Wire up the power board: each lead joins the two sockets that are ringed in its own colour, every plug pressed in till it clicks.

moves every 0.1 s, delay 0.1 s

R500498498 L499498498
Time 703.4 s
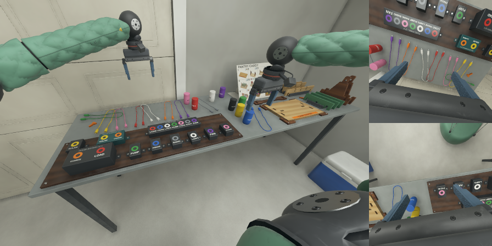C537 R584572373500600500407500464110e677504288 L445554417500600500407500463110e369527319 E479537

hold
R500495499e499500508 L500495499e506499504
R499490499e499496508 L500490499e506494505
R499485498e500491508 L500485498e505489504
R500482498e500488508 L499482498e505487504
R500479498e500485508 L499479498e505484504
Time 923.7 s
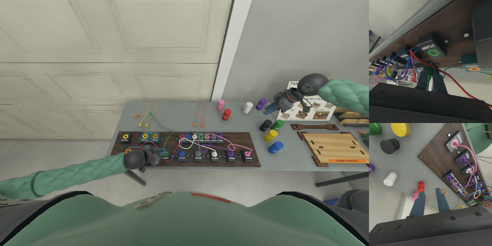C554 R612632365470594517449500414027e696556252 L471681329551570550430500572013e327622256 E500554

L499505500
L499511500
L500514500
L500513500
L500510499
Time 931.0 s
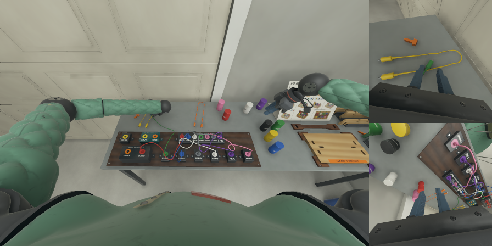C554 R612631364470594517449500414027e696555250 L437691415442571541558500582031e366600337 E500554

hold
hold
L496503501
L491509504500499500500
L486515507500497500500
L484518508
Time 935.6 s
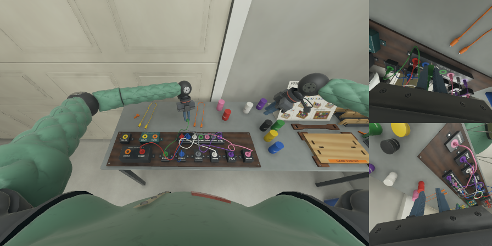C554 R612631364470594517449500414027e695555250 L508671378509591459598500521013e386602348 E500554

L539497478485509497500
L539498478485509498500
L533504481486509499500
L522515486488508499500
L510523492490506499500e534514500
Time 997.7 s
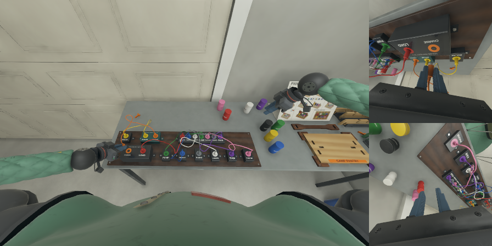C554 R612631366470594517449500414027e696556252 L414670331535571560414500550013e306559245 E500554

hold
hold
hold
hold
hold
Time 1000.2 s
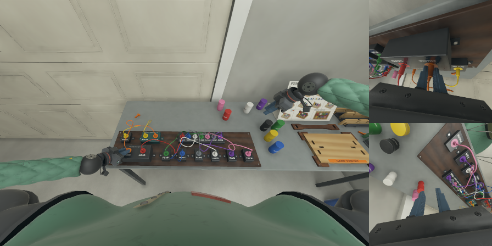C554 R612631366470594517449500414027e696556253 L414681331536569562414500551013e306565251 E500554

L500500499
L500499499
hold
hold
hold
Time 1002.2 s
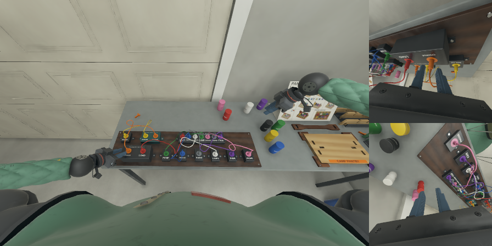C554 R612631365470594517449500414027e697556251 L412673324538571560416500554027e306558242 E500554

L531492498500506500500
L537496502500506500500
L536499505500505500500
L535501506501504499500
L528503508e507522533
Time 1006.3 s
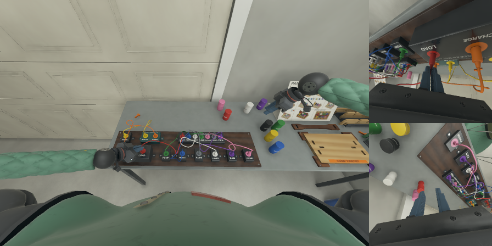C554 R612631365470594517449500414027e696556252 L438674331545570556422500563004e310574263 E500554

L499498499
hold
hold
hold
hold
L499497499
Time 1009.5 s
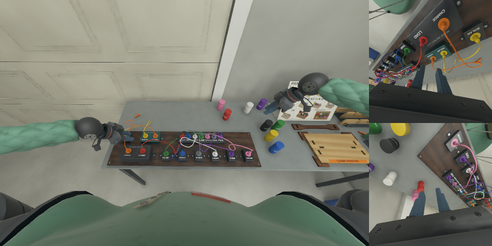C554 R612631365470594517449500414027e696556251 L427650338539588529441500581027e307559257 E500554

L464471523495506506500
L462475521497504504500
L459476522498502504500
L459476523498502504500
L464480520498502503500
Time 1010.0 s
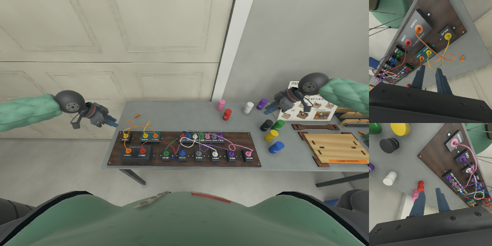C554 R612631365470594517449500414027e696556251 L406635352532593519448501586027e306553250 E500554

L470483517499502502500
L478487512499502502500
L484490508
L492494504
hold
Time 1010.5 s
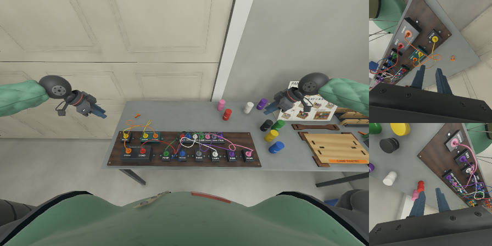C554 R612631365470594517449500414027e697556251 L395629358530594516451501587027e306552248 E500554

hold
L500499499
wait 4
L501498498
hold
L500499499
hold
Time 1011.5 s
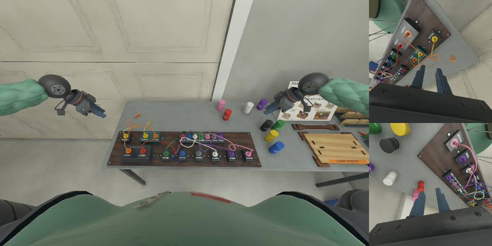C554 R612631365470594517449500414027e697556251 L395629358530594516451501587027e306552248 E500554

hold
hold
hold
hold
hold
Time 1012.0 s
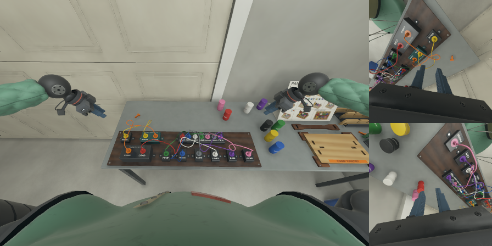C554 R612631365470594517449500414027e697556251 L395629358530594516451501587027e306552248 E500554

hold
hold
hold
hold
hold
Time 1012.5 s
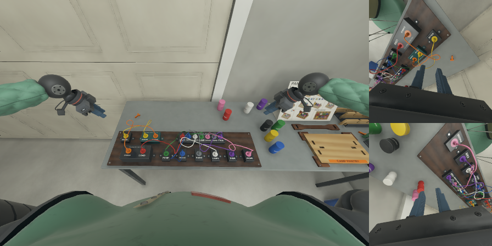C554 R612631365470594517449500414027e697556251 L395629358530594516451501587027e306552248 E500554

done
